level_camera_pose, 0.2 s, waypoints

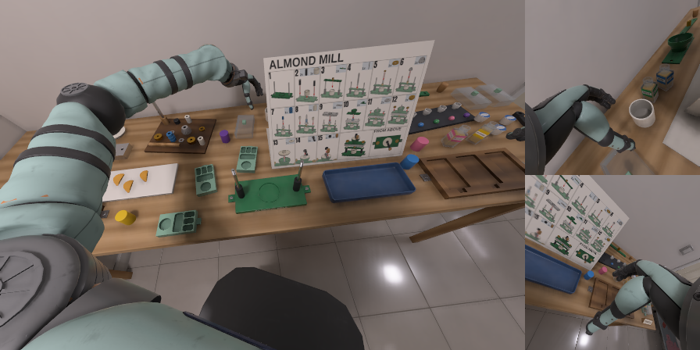R 391 228 163, 0 100 0, 29 0 96, 81, tips 13 -10 103, 18 89 104, 3 90 105. L -48 377 570, 33 94 -11, -33 1 -94, 67, tips 13 1 104, 20 -79 105, 5 -79 105. Base. Head 17 46. Camera 468, -5 84 55, 100 6 0
R598557291500600500529500596081t500500500i500500500m500500500 L488594392533594489467501406067t500500500i500500500m500500500 B500500500 E500500

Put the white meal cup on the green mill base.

L496596393533594490467502406067
